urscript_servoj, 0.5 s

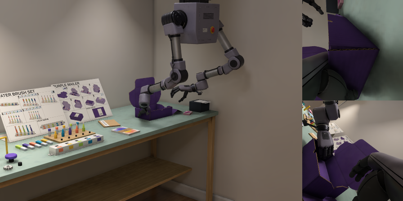R joints -38 12 109 97 -34 -114, 267 -150 119, 55 26 -79, 48 68 56, 57, tips 15 11 124, 24 83 125, 5 83 125, -14 83 121, -36 83 109. L joints -15 -1 85 61 -43 -146, 374 136 22, 73 -1 -68, 2 100 1, 4, tips 12 -39 123, 21 -57 124, 5 -59 124, -12 -60 121, -31 -59 109. Torso joints 751. Base. Camera -1495 2268 693, 63 -76 -19, -77 -64 0
servoj([-0.6564, 0.2026, 1.8950, 1.6990, -0.6005, -1.9974]) # right
rq_move(104) # right
set_thumb([0.015, 0.011, 0.124]) # right
set_index([0.024, 0.083, 0.125]) # right
set_middle([0.005, 0.083, 0.125]) # right
set_ring([-0.014, 0.083, 0.121]) # right
set_little([-0.036, 0.083, 0.109]) # right
servoj([-0.2569, -0.0253, 1.4751, 1.0669, -0.7513, -2.5413]) # left
rq_move(245) # left
set_thumb([0.012, -0.039, 0.123]) # left
set_index([0.021, -0.057, 0.124]) # left
set_middle([0.005, -0.059, 0.124]) # left
set_ring([-0.012, -0.060, 0.121]) # left
set_little([-0.031, -0.059, 0.109]) # left
set_torso([0.751])
set_base([0.000, 0.000, 0.0000])

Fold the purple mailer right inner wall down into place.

servoj([-0.6650, 0.1754, 1.6499, 2.3666, -0.5418, -2.4675]) # right
rq_move(103) # right
set_little([-0.035, 0.082, 0.109]) # right
servoj([-0.2587, -0.0157, 1.4490, 1.1410, -0.7315, -2.6265]) # left
rq_move(255) # left
set_thumb([0.019, -0.069, 0.108]) # left
set_index([0.020, -0.043, 0.118]) # left
set_middle([0.005, -0.052, 0.121]) # left
set_ring([-0.012, -0.057, 0.120]) # left
set_little([-0.031, -0.056, 0.109]) # left
